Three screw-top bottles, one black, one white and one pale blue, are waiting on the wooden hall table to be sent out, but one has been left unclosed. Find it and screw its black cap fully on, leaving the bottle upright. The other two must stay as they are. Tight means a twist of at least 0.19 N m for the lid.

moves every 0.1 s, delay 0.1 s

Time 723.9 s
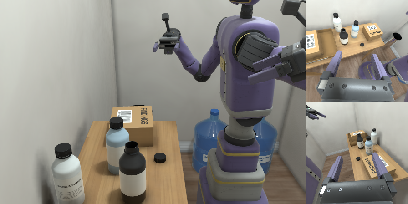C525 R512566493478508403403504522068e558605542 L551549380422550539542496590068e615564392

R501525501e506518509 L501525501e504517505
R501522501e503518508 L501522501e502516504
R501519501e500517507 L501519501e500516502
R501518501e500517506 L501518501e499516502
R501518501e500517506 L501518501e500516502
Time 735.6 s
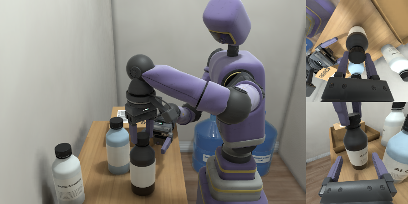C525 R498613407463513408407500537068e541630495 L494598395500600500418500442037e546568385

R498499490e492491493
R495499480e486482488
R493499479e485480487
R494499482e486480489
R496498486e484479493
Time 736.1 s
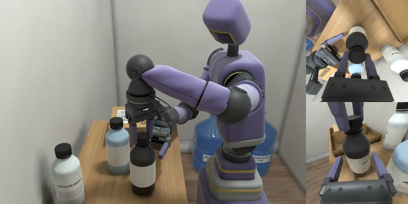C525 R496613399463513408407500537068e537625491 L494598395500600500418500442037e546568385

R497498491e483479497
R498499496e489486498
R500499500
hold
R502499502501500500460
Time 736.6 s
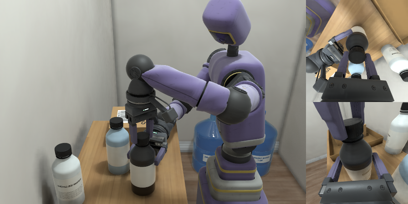C525 R493613394463513408407500537068e531618490 L494598395500600500418500442037e546568385

R502499502501500500460
R502499501500500500460
R501499501499500500490
R501499501500500500490
R501499501500500500490
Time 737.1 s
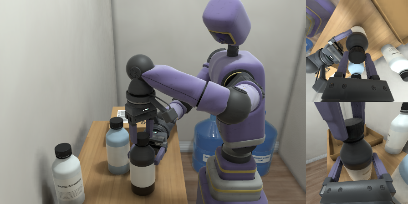C525 R494613394463513408407500537066e531618490 L494598395500600500418500442037e546568385

hold
hold
hold
hold
L502500501500500500504
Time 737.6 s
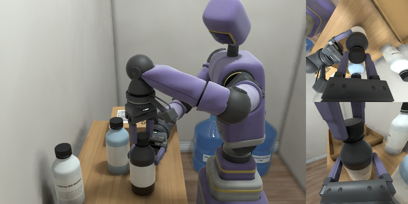C525 R494613394463513408407500537066e531618490 L494598395500600500418500442037e546568385

L502500501500502500500
L502501501500515500500
L502501501500530500500
L502501501500542500500
L502501501500550500500
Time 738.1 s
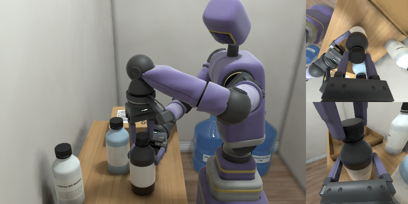C525 R494613394463513408407500537066e531618490 L494598395500600500407500463037e546569385

L502501501500553500500e498499501
L502501501500554500500
L502501501500554500500
L502501501500554500500
L502501501500554500500
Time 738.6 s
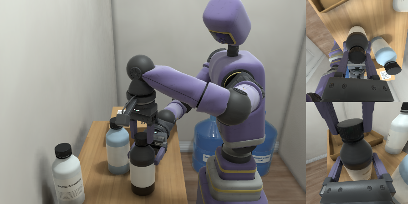C525 R494613394463513408407500537066e531618490 L494598395500600500418500558037e546569385

L502501501500554500500
L502501501500554500500
L502501501500554500500e498498501
L502501501500554500500
L502501501500555500500
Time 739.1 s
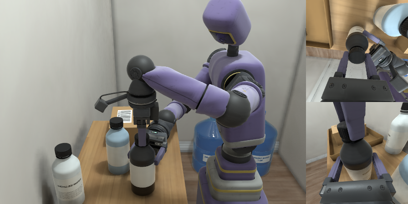C525 R494613394463513408407500537066e531618490 L494598395500600500508500600037e546570385

L501501501500555500500
L501501501500554500500
L502501501500554500500
L502501501500554500500
L501501501500554500500e499499501
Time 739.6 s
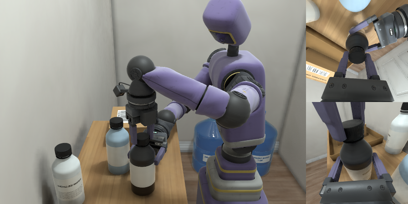C525 R494613394463513408407500537066e531618490 L494598395500600500590500543037e546571385

L501501501500554500500
L501501502500554500500
L501501502500553500500
L502501502500548500500
L502501502500540500500
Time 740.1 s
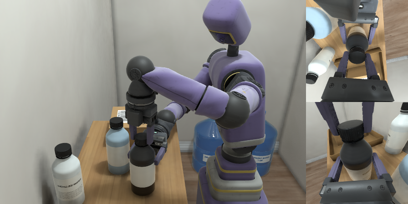C525 R494613394463513408407500537066e531618490 L494598395500600500583500445037e546571385

L502501501500531500500
L502501501500522500500
L502501501500513500500
hold
hold
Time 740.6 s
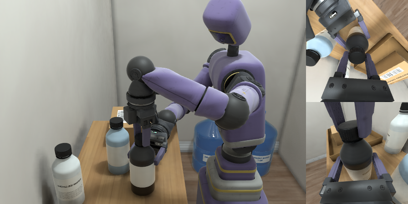C525 R493613394462513408408500538066e532618489 L494599395499600500547501412037e545572385

R502499501500499500510 L502501501500502500519
hold
hold
hold
hold
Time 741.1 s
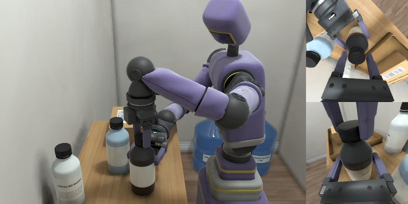C525 R493613394462514408407500538068e532618489 L494599395500600500546501411052e546572385

hold
R502498503 L501497502
R504499507 L501489502
R506499513 L502480502499500501500
R509499521 L503476502497500504500
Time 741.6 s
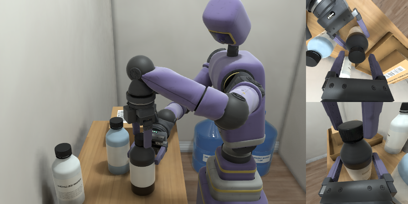C525 R494613395463514408407500537068e531619491 L494597395500600500545501411056e545571385

R512499527 L505476503495500508500e506491500
R514499530 L506478504493500512500
R513499530 L507481504492500514500
R510500525 L506486503494500512500
R508500517 L504490503496500509500
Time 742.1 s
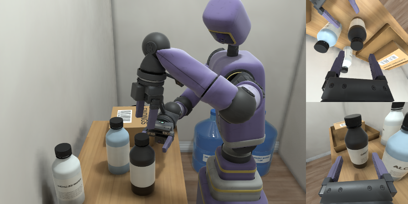C525 R500613410463514408407500538068e533628503 L496585396482598490545499411056e549568384

R504500509 L502495502497500505500
hold
R501499501
hold
hold
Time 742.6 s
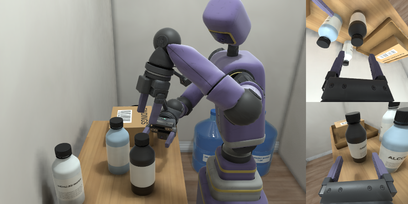C525 R501613414463514408407500538068e534629507 L496582396474595486545499411056e551568383

hold
hold
hold
hold
hold
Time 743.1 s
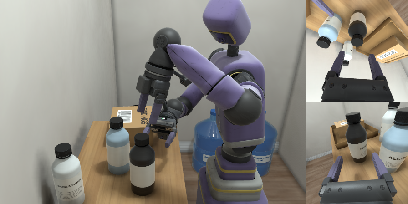C525 R501613414463514408407500537068e534629507 L496582396474595486545499411056e551568383

hold
hold
hold
hold
hold
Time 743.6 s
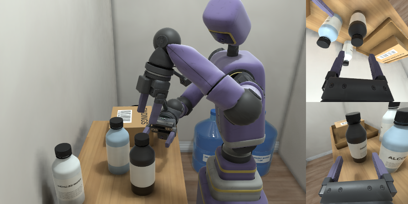C525 R501613414463514408407500537068e534629507 L496583396474595486545499411056e551568383

hold
hold
